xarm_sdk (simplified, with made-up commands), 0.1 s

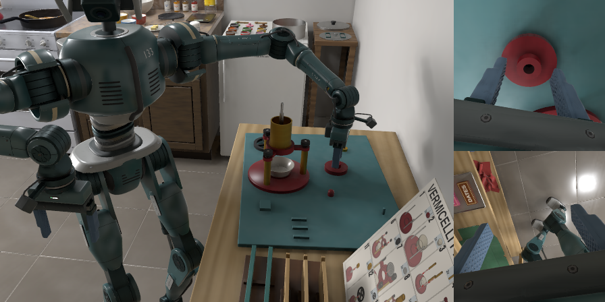R 404 -312 1014, 0 -1 -100, -72 -69 1, 96. L 455 502 902, 0 0 -100, 51 -86 0, 54. Base. Camera 1151 -480 1608, -68 53 -50, 62 78 -1
right.set_servo_cartesian([404.0, -311.9, 1013.6, 179.6, -0.7, -46.2])
right.set_gripper_position(741)
left.set_servo_cartesian([455.1, 502.1, 901.9, 179.8, 0.0, 30.8])
left.set_gripper_position(419)
base.move(0.0, 0.0, 0.0)

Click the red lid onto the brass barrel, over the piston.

right.set_servo_cartesian([404.4, -311.9, 1013.2, 179.6, -0.7, -46.2])
left.set_servo_cartesian([455.6, 503.4, 888.9, 180.0, -0.1, 30.8])
